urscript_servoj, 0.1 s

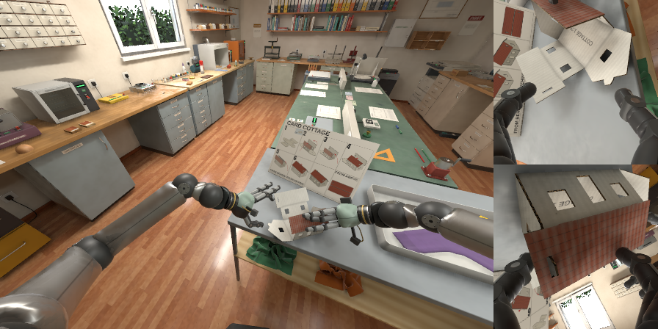R joints 72 76 -94 111 -27 16 2, 524 -222 942, 33 72 -61, -64 65 42, 87, tips 0 -53 145, 23 102 129, 0 52 146, -23 102 129. L joints 37 35 -43 113 -60 -16 91, 508 -27 960, 24 -76 -60, -65 34 -68, 87, tips 0 53 145, 23 -101 130, 0 -51 147, -23 -101 130. Torso joints 761. Base. Camera 138 7 1497, 76 8 -64, 10 -100 0
servoj([1.2488, 1.3267, -1.6422, 1.9456, -0.4627, 0.2811, 0.0323]) # right
rq_move(78) # right
set_thumb([0.000, -0.053, 0.145]) # right
set_index([0.023, 0.102, 0.129]) # right
set_middle([0.000, 0.052, 0.146]) # right
set_ring([-0.023, 0.102, 0.129]) # right
servoj([0.6441, 0.6179, -0.7590, 1.9714, -1.0425, -0.2804, 1.5837]) # left
rq_move(80) # left
set_thumb([0.000, 0.053, 0.145]) # left
set_index([0.023, -0.101, 0.130]) # left
set_middle([0.000, -0.051, 0.147]) # left
set_ring([-0.023, -0.101, 0.130]) # left
set_torso([0.761])
set_base([0.000, 0.000, 0.0000])

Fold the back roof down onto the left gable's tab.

servoj([1.2717, 1.3288, -1.6792, 1.9816, -0.4435, 0.2037, 0.0230]) # right
set_middle([0.000, 0.051, 0.147]) # right
set_ring([-0.023, 0.102, 0.130]) # right
servoj([0.5941, 0.6246, -0.7632, 1.9504, -0.9847, -0.2987, 1.6540]) # left
rq_move(78) # left
set_thumb([0.000, 0.054, 0.145]) # left
set_index([0.023, -0.103, 0.129]) # left
set_middle([0.000, -0.052, 0.147]) # left
set_ring([-0.023, -0.103, 0.129]) # left
set_base([0.000, 0.000, 0.0004])
